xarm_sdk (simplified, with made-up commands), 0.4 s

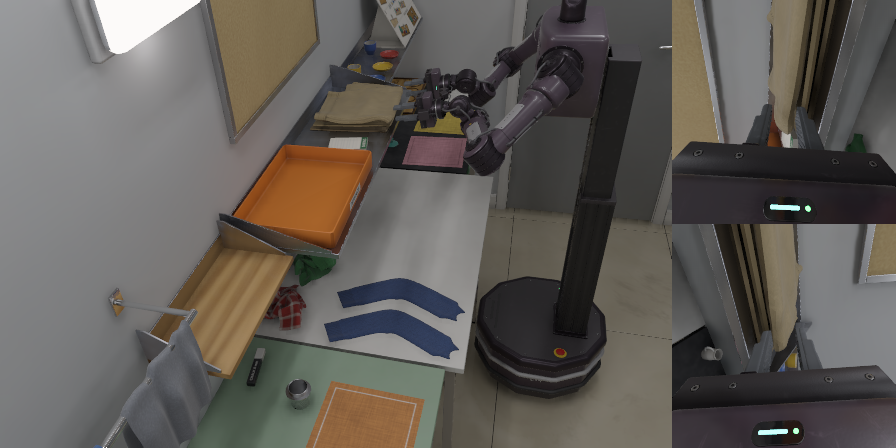R 569 -82 416, 98 1 -18, 18 0 98, 28. L 564 112 416, 99 1 -17, -17 0 -99, 29. Base. Camera 156 1899 1324, 28 -75 -59, -95 -29 -8
right.set_servo_cartesian([568.9, -82.3, 415.9, 100.3, -0.3, 90.4])
right.set_gripper_position(219)
left.set_servo_cartesian([564.0, 112.0, 416.4, -99.8, 0.1, -89.5])
left.set_gripper_position(221)
base.move(0.0, 0.0, 0.0)

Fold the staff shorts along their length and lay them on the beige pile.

right.set_servo_cartesian([535.3, -82.4, 424.0, 100.2, -0.3, 90.2])
left.set_servo_cartesian([534.0, 111.5, 424.1, -99.9, 0.0, -89.5])
